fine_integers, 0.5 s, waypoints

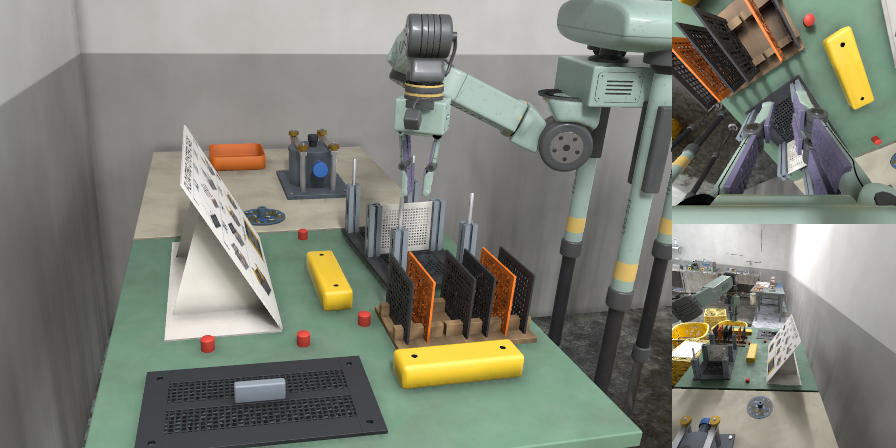R 593 310 229, 0 -1 -100, 93 -37 0, 20. Base. Camera 773 1360 549, -4 -93 -35, -100 3 2
59319,31001,22852,25953,17597,-113,2001,0,0,0

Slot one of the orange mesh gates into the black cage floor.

59493,42258,14824,20138,24140,-45,2000,3,-2,0
